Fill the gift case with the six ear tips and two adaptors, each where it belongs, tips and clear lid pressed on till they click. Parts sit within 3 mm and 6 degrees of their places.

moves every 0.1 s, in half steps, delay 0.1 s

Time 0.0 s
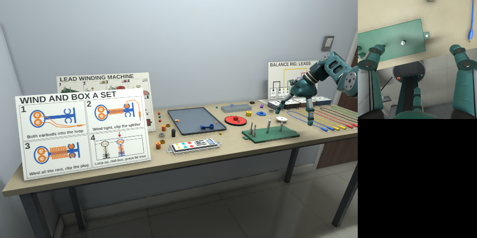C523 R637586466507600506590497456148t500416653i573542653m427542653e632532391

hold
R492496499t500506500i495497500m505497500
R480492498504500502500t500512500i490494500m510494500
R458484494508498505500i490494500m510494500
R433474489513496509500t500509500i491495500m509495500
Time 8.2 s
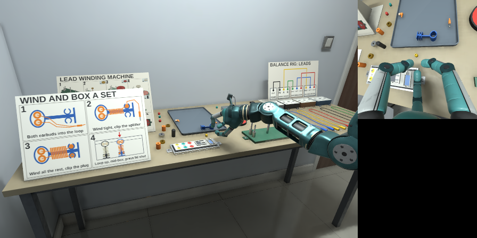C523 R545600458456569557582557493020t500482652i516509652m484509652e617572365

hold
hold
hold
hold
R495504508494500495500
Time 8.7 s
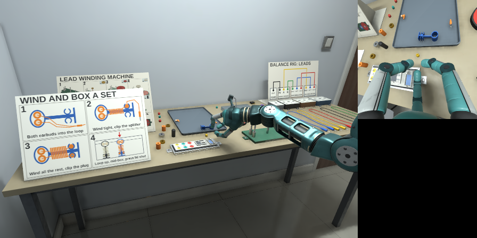C523 R544600457456568558581558494020t500482652i516509652m484509652e617572365

R488510515487500489500
R484512520478500484500
R484514520472500479500
R484510520470500477500
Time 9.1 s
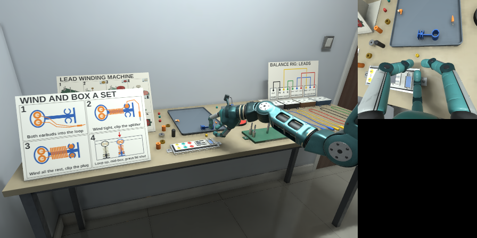C523 R543602459460576551585552489020t500482652i516509652m484509652e613570371

R486510519470500477500
R486510517470500477500
R486510517470500477500
R484510519472500477500
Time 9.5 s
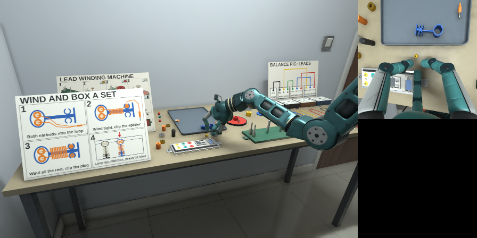C523 R540605463474591533592534480020t500482652i516509652m484509652e605565384

R484510519472500477500
R484512520472500477500
R484514522472500479500
R486522519476500481500
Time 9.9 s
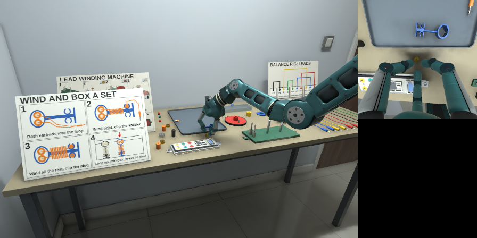C523 R537608467492599511596510474020t500482652i516509652m484509652e592551402

R491528511483500486500
R498524504
R500514500
R500506498500500500500
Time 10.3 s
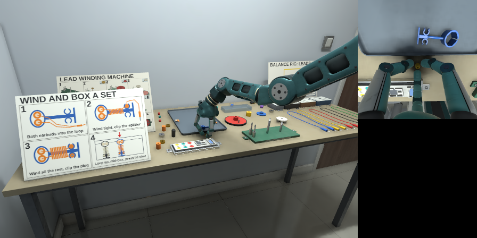C523 R535613469500600500597500474020t500482652i516509652m484509652e587543409

Rt500500501
R500504500m500500501
Rt500502501i498499501m501499501
Rt500504500i496498500m504498500
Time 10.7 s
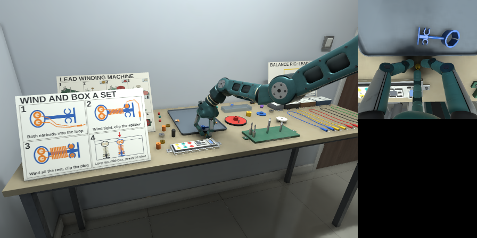C523 R535613469500600500597500474020t500483652i516509652m484509652e587542410

Rt500505500
Rt500506500i495497500m505497500
Rt500505500i496498500m504498500
Rt500505500i496498500m504498500
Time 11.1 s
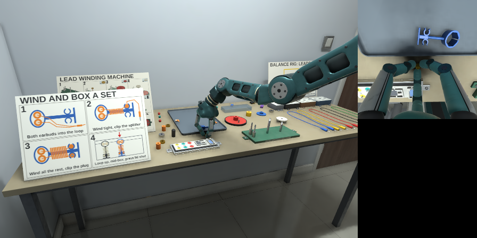C523 R535613469500600500597500474010t500488653i512507653m488507652e587542410

Rt500502499i497499499m503499499
Ri497499498
hold
Rm502499498
hold
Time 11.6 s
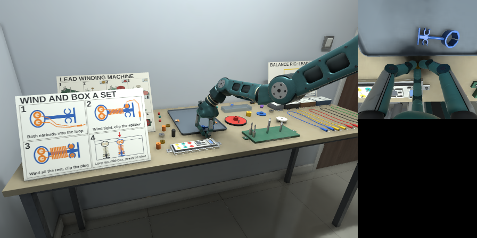C523 R535613469500600500597500474008t500489652i511506652m489507652e587542410

hold
R502502498
R502500498
hold
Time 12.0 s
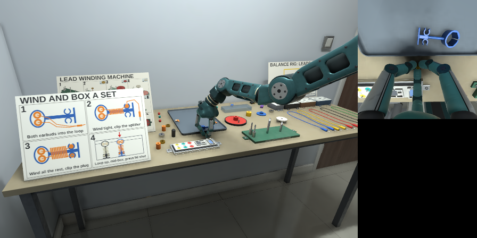C523 R535613469500600500597500474008t500489652i511506652m488507652e587543409

R500498500
hold
hold
R500500500
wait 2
R500486500
